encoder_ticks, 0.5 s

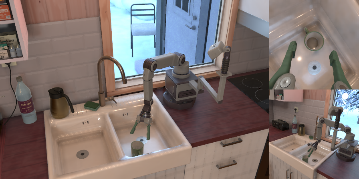R joints -31 71 112 -10 -33 -1, 382 255 138, 37 33 -87, 67 -74 0, 100. Camera 798 1517 1303, -25 -81 -53, -95 30 -2
1692,2859,3319,1938,1677,2035,100

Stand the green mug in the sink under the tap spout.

1689,2892,3274,1938,1688,2039,100
